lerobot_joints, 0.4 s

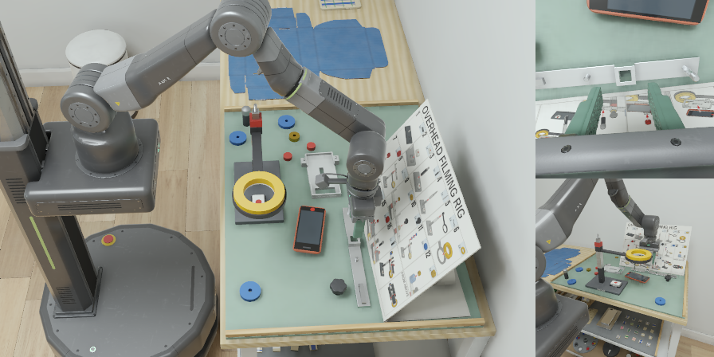R joints 15 61 63 0 56 -15, 645 -222 91, 0 0 -100, 0 100 0, 48. Torso joints 483. Base. Camera 411 -1125 1285, 2 66 -75, 100 -4 -1
{"j1.pos": 14.8, "j2.pos": 60.6, "j3.pos": 63.4, "j4.pos": 0.0, "j5.pos": 55.8, "j6.pos": -14.7, "grip.pos": 44, "t1.pos": 483.3, "forward.pos": 0.0, "left.pos": 0.0, "turn_left.pos": 0.0}

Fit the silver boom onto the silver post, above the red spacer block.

{"j1.pos": 14.7, "j2.pos": 64.1, "j3.pos": 63.2, "j4.pos": 0.0, "j5.pos": 52.7, "j6.pos": -15.1, "grip.pos": 44, "t1.pos": 483.3, "forward.pos": 0.0, "left.pos": -0.1, "turn_left.pos": 0.0}
